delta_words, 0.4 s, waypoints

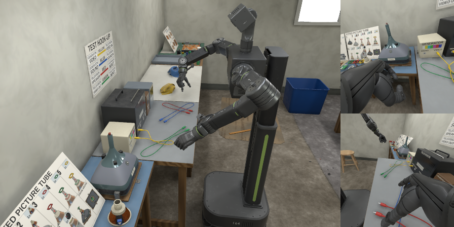R 105 736 1719, 38 88 -30, -61 0 -79, 60, tips 13 -11 103, 13 88 104, 5 36 62, -9 34 56, -18 33 51. L 48 748 1040, -17 88 43, 93 0 37, 8, tips 15 -25 91, 15 -54 92, 5 -36 62, -9 -34 55, -18 -32 50. Base. Camera 911, -1 48 88, 100 1 0

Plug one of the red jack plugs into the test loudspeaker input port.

R right 3 down 10 near 8 tipaway 1 ccw 4 open 1t500500500i501501500m500500500r500500500l500500500 L right 0t500500500i500500500m500500500r500500500l500500500 B500500500
